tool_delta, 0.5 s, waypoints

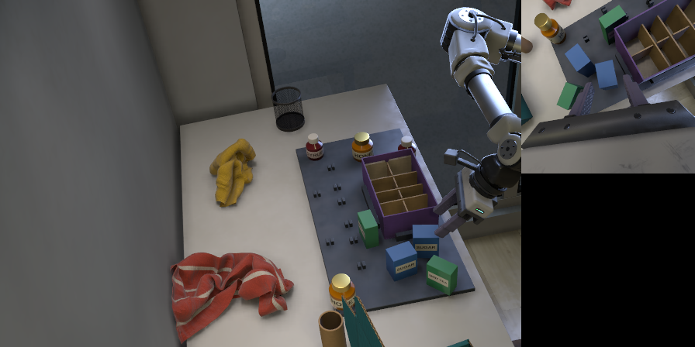R 211 989 919, -61 79 9, 15 0 99, 53. Base. Camera 1094, -11 65 75, 99 16 0

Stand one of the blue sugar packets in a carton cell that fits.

R483500522501499499482 B500500500
